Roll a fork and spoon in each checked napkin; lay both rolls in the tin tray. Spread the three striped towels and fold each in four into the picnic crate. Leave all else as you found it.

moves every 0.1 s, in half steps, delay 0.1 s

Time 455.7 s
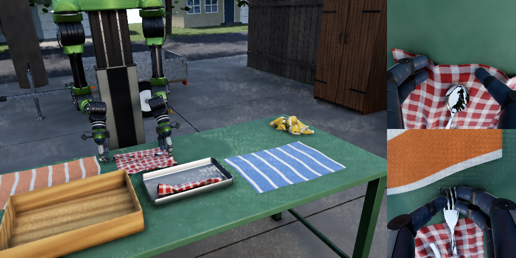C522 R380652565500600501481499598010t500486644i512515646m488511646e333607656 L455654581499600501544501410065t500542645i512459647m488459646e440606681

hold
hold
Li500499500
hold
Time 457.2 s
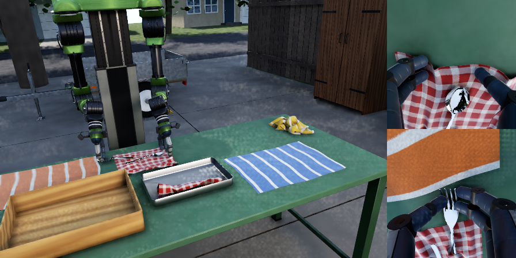C522 R377651565500600501481499598010t500486644i512515646m488511646e333607657 L455654581499600501544501410066t500542646i512459647m488459646e440606682

R482496498
R482498498
R482498498 Li500499500
R482498498
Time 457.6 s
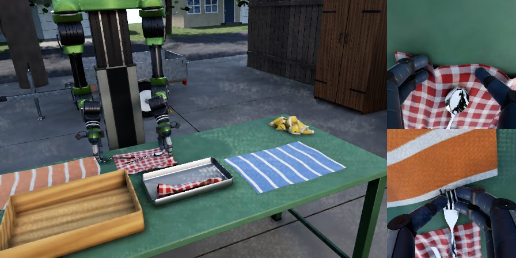C522 R374651564500600501482499598010t500486644i512515646m488511646e333607658 L455654581499600501544501410066t500542646i512459647m488459646e440606681

R482498498
R487498498
R489498500t500504499i500496499m500497499
Rm500497499
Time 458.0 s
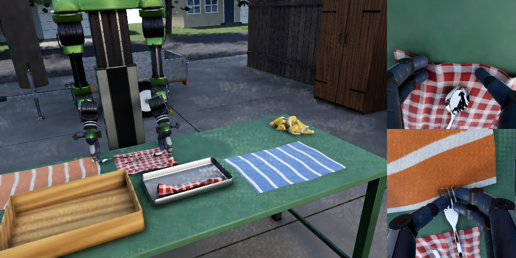C522 R371651564500600501481499598004t500489642i512513645m488508645e333606659 L455654581499600501544501410066t500542646i512459647m488459646e440606681

Rt500498503i500499502m500499502
Rt500498503
Rt500499503i500499502m500499502 Lt500501500
Rt500502501i500496500m500497500
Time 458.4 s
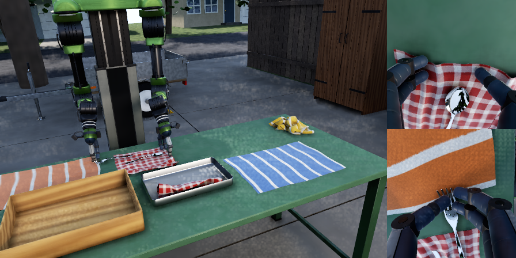C522 R370651564500600501481499598003t500489644i512511646m488507646e333606659 L455654581499600501544501410066t500542646i512459647m488459646e440606681

Rt500504501i500495500m500497500
Rt500505500i500495500
Rt500498500i500501500m500504500
Rm500505500
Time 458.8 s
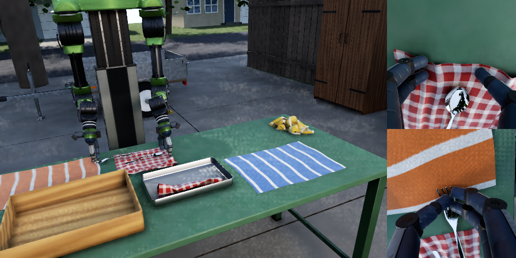C522 R370651564500600501481499598000t500493646i512507647m488504647e333606659 L455654580499600501544501410066t500542645i512459647m488459646e440606681

Rt500495500
hold
Rt500494500i500504500m500504500
Rt500494500m500504500
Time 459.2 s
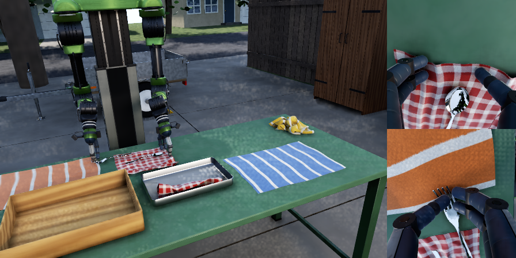C522 R370651564500600501481499598003t500489645i512509647m488509647e333606659 L455654580499600501544501410066t500542645i512459647m488459646e440606681

Li500500499
R500498500t500497500
Rt500495500i500503500m500503500
Rm500503500 L501504504
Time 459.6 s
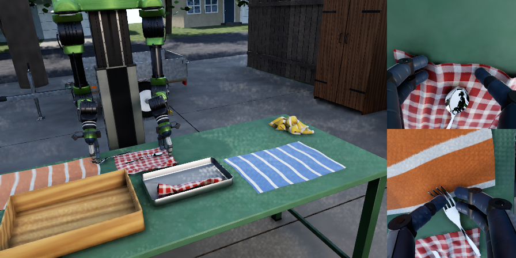C522 R370651564500600501481499598012t500484645i512513647m488513647e333606659 L455654580499600501544501410066t500542645i512459646m488459646e440606681

R501496502t500494500i500505500m500505500 L501502504i500500501m500499501
R501490502 L501496504
R501484504i500504500m500504500 L501488504
R503480503t500501500i500502500m500502500 L502480506t500500501
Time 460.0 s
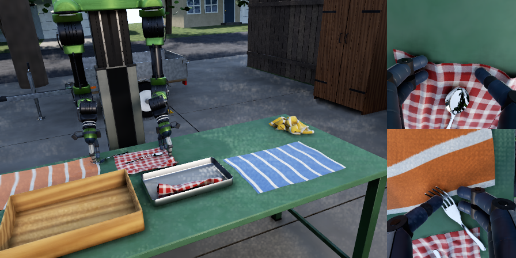C522 R370650564500600501481499598022t500478645i512517647m488517647e333606659 L455654581499600501544501410066t500543645i512459646m488459647e440606682

R506480504 L504474505t500499500
R512482504t500502500 L507474508t500495500i500503500m500503500
R522484507500498500500 L509476514t500495499i500504499m500504499
R533488510500496500500 L514478523502498499500t500499500i500501500m500501500
